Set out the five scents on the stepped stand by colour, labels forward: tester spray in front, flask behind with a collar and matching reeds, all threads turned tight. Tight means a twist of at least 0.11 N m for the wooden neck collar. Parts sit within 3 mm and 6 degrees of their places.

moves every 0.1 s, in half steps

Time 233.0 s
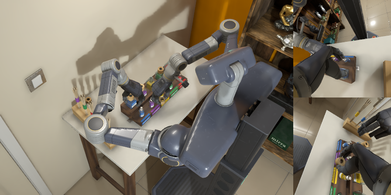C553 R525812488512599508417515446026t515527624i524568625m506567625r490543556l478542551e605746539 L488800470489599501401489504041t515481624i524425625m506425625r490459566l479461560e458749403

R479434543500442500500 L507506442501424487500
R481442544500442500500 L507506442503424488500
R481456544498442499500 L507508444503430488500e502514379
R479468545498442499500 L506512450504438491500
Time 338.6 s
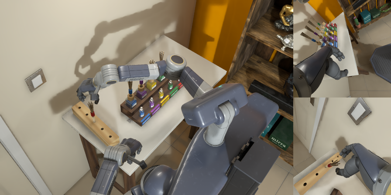C553 R441780460500600500406500535048t515515624i524578625m507578625r490541566l478539560e536748482 L492806403500600501457501410040t515481624i524426626m506426625r490460566l479461559e451751307

hold
R504508502t500504500i500496500m500497500
R504522502501500503500t500512500i500488500m500489500
R504538502i500488500m500489500
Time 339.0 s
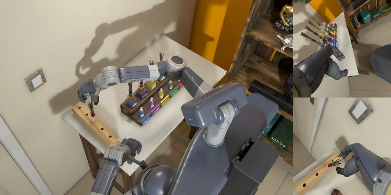C553 R441784460499600501406499535034t515522624i524570626m507572625r490541566l478539560e536749482 L492806403500600501457501410040t515481624i524426626m506426625r490460566l479461559e451751307

R504550500t500510500i500487500m500489500
R503542499t500509500i500494500m500490500
R503526499t500508501i500494500m500496501
R502512501t500503500m500495500
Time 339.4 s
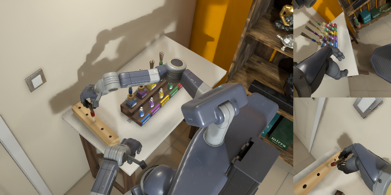C553 R441792460499600501406499535015t515532625i524561626m507562626r490541566l478539560e537755483 L492806403500600501457501410040t515481624i524426626m506426625r490460566l479461559e451751308

Ri500497499m499499499
R504500500t501506497i499495498m499495498r500500498l501500498
Rt502513495i499494497m499494497r500500497
Rt502515495l501501497
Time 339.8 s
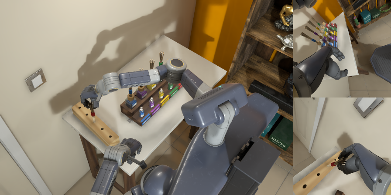C553 R441792461499600501406499535012t515532624i524559625m506560624r490541564l479539558e537755483 L492806403500600501457501410040t515481624i524426626m506426625r490460566l479461559e451751307

Ri499494498r500500497
Rt501514496i498492498m500493498r500500497l501500497
Rr500500497l500500498
Rr500500497l500500498
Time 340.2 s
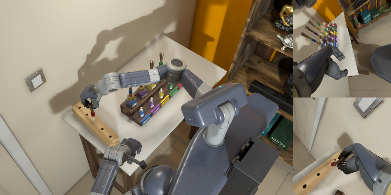C553 R441792461499600501406499535012t515533624i524559625m506560625r490540561l479540555e537755483 L492806403500600501457501410040t515481624i524426626m506426625r490460566l479461559e451751307

Rt501515495r500500497l500500498
R502496501
R502486501m500494497r500501497l500501498
R503472499e496480498
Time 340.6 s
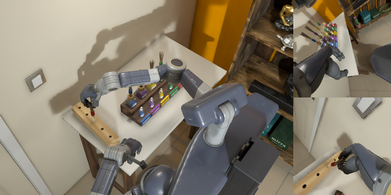C553 R441790461499600500406499535012t515533624i523559625m506560625r490541558l479540553e537754483 L492806403500600501457501410040t515481624i524426626m506426625r490460566l479461559e451751307

R503448499e493470495
R504430500r500501499l500501499e491464492
R504430500e492464492
R506440502e496468494
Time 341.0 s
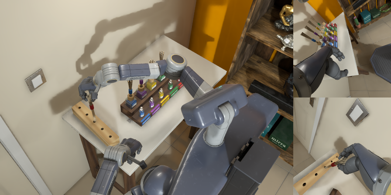C553 R441776461499600501406499535012t515533624i523559625m506560625r490542557l478541551e536747482 L492806403500600501457501410040t515481624i524426626m506426625r490460566l479461559e451751307

R513460510500504500500r499501499
R525480524498508499500
R545484547500514500500
R566484570500520500500
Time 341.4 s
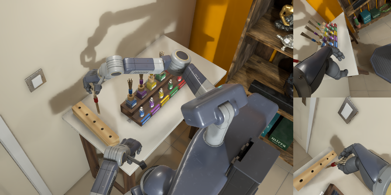C553 R448771468500600501410499543012t515533624i523559625m506560625r490542556l478542551e540744485 L491806403500600501457501410040t515481624i524426626m506426625r490460566l479461559e451751307

R578482583500522500500e567494542
R582482587500524500500e570494539
R584480588500526500500e575494534
R581480589500524500500e571496528
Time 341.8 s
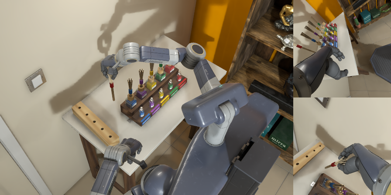C553 R466767488499600500419499559012t515533624i523559625m506560625r490542556l478542551e557743494 L492806403500600501457501410040t515481624i524426626m506426625r490460566l479461559e451751307

R581480589500524500500e573494523
R582480587498526499500
R582480587499526497500
R582480587501524498500e561494509
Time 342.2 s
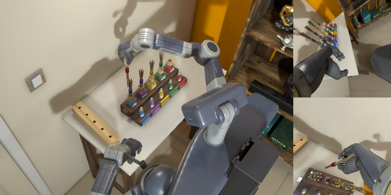C553 R481763506499600500431500572012t515533624i523559625m506560625r490542556l478542551e572742498 L492806403500600501457501410040t515481624i524426626m506426625r490460566l479461559e451751307

R581482589500524500500e565494506
R582480587500526500500e558496503
R582480587500526500500e550494500
R582480587501524498500e549492497
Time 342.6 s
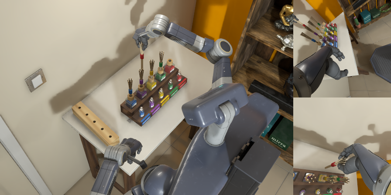C553 R502759528499600500448500585012t515533624i523559625m506560625r490542556l478542551e586741499 L492806403500600501457501410040t515481624i524426626m506426625r490460566l479461559e451751307

R582480587503524499500e533500499
R580480587502526501500
R579482584500526500500
R583480575500526500500
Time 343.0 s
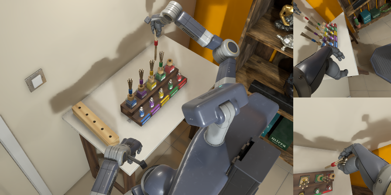C553 R520755548499600500465500594012t515533624i523559625m506560625r490542556l478542551e594741498 L492806403500600501457501410040t515481624i524426626m506426625r490460566l479461559e451751308

R583484544500524500500
R582490511501524498500t500515495m500493497
R569496482503520499500
R553504468500514500500e549500486
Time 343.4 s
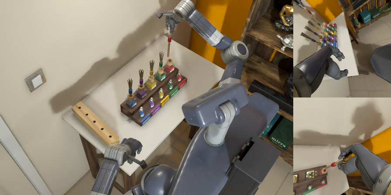C553 R536754550499600501481499598012t514533624i523559625m506560625r490542556l478542551e603741497 L492806403500600501457501410040t515481624i524426626m506426625r490460566l479461559e451751308

R530514476500508500500
R510520487
R501514494
hold
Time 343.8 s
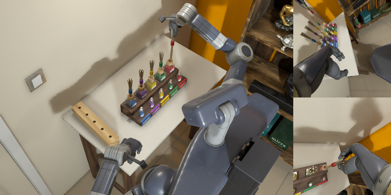C553 R539757547499600501484499599012t514533624i523559625m506560625r490542556l478542551e608742495 L492806403500600501457501410040t515481624i524426626m506426625r490460566l479461559e451751308

hold
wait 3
R499500497
hold
hold
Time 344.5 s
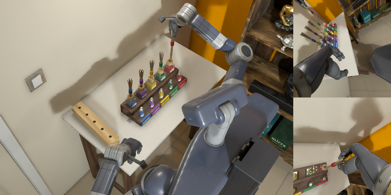C553 R538757547499600500484500599012t514533624i523559625m506560625r490542556l478542551e608742495 L492806403500600501457501410040t515481624i524426626m506426625r490460566l479461559e451751308

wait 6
R500500500
R499504502
R498510504
R498514504
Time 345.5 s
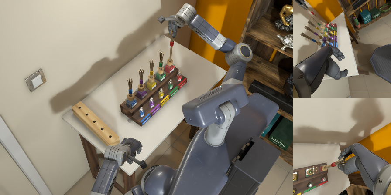C553 R538759548499600500484500599012t514533624i523559625m506560625r490542556l478542551e608743495 L492806403500600501457501410040t515481624i524426626m506426625r490460566l479461559e451751308

R500518500
R501518498t502514496
R501514498
R501510498
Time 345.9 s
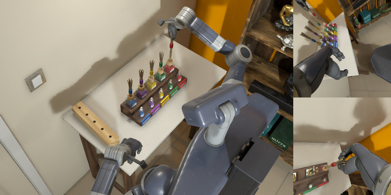C553 R538763548499600500484500599012t514533624i523559625m506560625r490542556l478542551e608746496 L492806403500600501457501410040t515481624i524426626m506426625r490460566l479461559e451751308

hold
hold
hold
R502508496
R502520496
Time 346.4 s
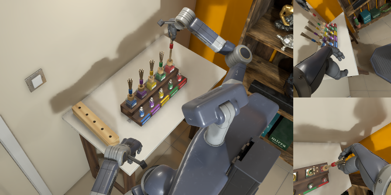C553 R538764548499600500484499599012t515533624i523559625m506560625r490542556l478542551e609747495 L492806403500600501457501410040t515481624i524426626m506426625r490460566l479461559e451751308

R502538494502502501500
R502550494e512528498
R501556494502500501500e511528496
R501554494503500499500e513528495
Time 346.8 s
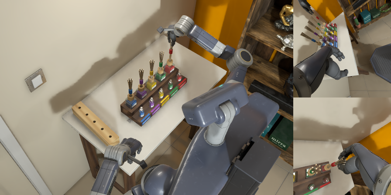C553 R538774548499600501484498599012t515533624i523559625m506560625r490542556l478542551e611753495 L492806403500600501457501410040t515481624i524426626m506426625r490460566l479461559e451751308

R501542494
R502524494502500501500
R502508496
hold
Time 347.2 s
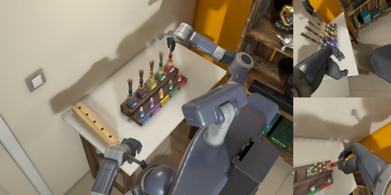C553 R538781547499600503484497599012t515533624i523559625m506560625r490542556l478542551e613757494 L492806403500600501457501410040t515481624i524426626m506426625r490460566l479461559e451751308

hold
R501500498t501511497i499495499m500495498
R501502498t500504499i500498499m500498499
R501500498t500499500i500501500m500501500
Rt500498500i500502500m500502500
Rt500497500i500503500m500503500
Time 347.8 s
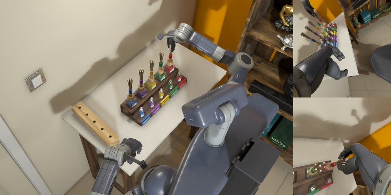C553 R538781547499600503484497599015t514531624i524561625m506561625r490542556l478542551e613757494 L492806403500600501457501410040t515481624i524426626m506426625r490460566l479461559e451751308

R501498498t500496500i500504500m500504500
Rt500488500i500513500m500512500r500500503l500499501
R502494496t501481500i500520500m500520500r500499504l501498505
R502484496t501483500i500519500m500518500r500498507l500499504
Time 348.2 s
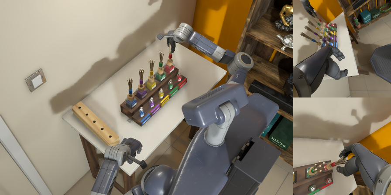C553 R538781547499600503484497599039t514520624i524573626m506573625r490542558l478540553e613757494 L492806403500600501457501410040t515481624i524426626m506426625r490460566l479461559e451751308

R501470498r500499504l500499503
R501448498r500501503l500500502
R501428494500496500500r500500502
R504426476500484500500l501500502e505464498
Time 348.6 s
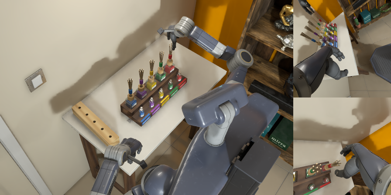C553 R538770547499600503483497599060t515509624i524585625m506584625r490541563l478540557e611752495 L492806403500600501457501410040t515481624i524426626m506426625r490460566l479461559e451751308

R508434456500468500500r500500502e519470491
R512452431500448500500r500500502l501500502e538496483
R515470409498432499500
R517478399498426499500r500499501
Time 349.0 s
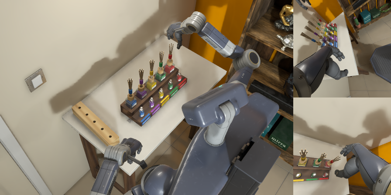C553 R540759533499600502449497586061t515509624i524585625m506584625r490541566l479540559e619750491 L492806403500600501457501410040t515481624i524426626m506426625r490460566l479461559e451751308

R519482395498422499500l500499501
R518482392498420499500e524528484
R518482392498418499500
R519482390498418499500e507512494
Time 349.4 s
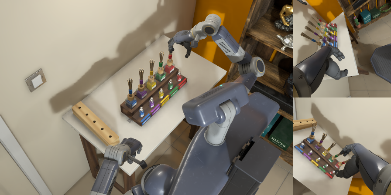C553 R544755509499600501409498541061t515509624i524585625m506584625r490540566l478539560e624757488 L492806403500600501457501410040t515481624i524426626m506426625r490460566l479461559e451751308

R518484392496420498500e515492491
R518488392497420497500e520480489
R518494392498420499500e515476489
R515510398498424499500e506496496
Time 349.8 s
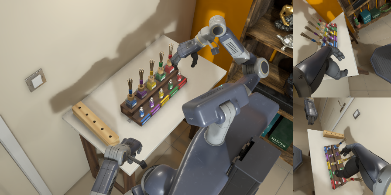C553 R548753486499600501402500481061t515509624i524585625m506584625r490540566l478539560e628754485 L492806403500600501457501410040t515481624i524426626m506426625r490460566l479461559e451751308

R515522409498432499500e503500497
R511524433498450499500e500508500
R507518459498470499500
R502510479498486499500
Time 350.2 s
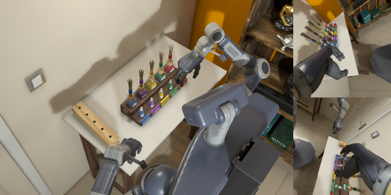C553 R550757471500600501417500445061t515509624i524585625m506584625r490540566l478539560e628755485 L492806403500600501457501410040t515481624i524426626m506426625r490460566l479461559e451751308

hold
hold
hold
hold
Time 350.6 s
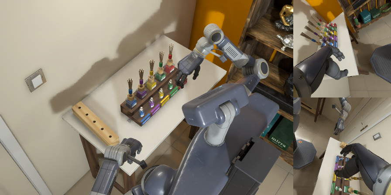C553 R550758470500600500418500443061t515509624i524585625m506584625r490540566l478539560e628756486 L492806403500600501457501410040t515481624i524426626m506426625r490460566l479461559e451751308

hold
hold
hold
hold
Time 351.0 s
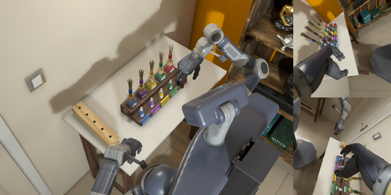C553 R550758470500600500417500444061t515509624i524585625m506584625r490540566l478539560e628756486 L492806403500600501457501410040t515481624i524426626m506426625r490460566l479461559e451751308

done
